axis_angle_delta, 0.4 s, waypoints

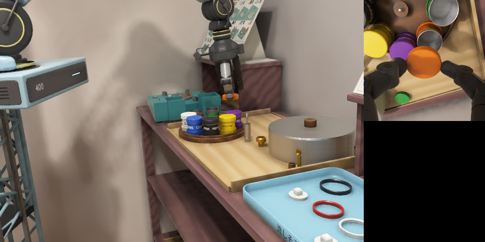R 601 392 139, 10 0 -99, 0 100 0, 47, tips 0 -37 176, 30 95 176, 0 34 177, -30 98 175. Camera 700 -925 402, -20 95 -26, 98 18 -7

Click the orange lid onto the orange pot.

position: -1.1 0.6 -0.9; rotation: -0.01 -0.01 -1.00 17.1; gripper: 3.3; thumb: 0.0 1.1 -0.3; index: 0.0 0.0 0.0; middle: 0.0 -1.5 -0.4; ring: 0.0 0.1 0.0
